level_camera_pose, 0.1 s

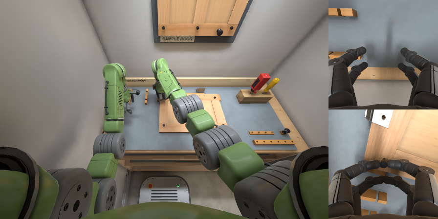R -20 664 549, 0 100 0, 34 0 -94, 10, tips 18 -12 130, 18 14 131, -18 7 130, -18 -6 131. L -216 605 430, 0 100 0, 0 0 -100, 69, tips 19 42 147, 18 -43 146, -18 -43 147, -18 42 146. Base. Head 0 56. Camera 707, 0 83 56, 100 0 0
R495666387500600500534500406010t500500500i500500500m500500500r500500500 L446651358500600500500500400069t500500500i500500500m500500500r500500500 B500500500 E500500

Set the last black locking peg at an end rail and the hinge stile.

R495667387500600500534500406012t500498500m500501499r500499499
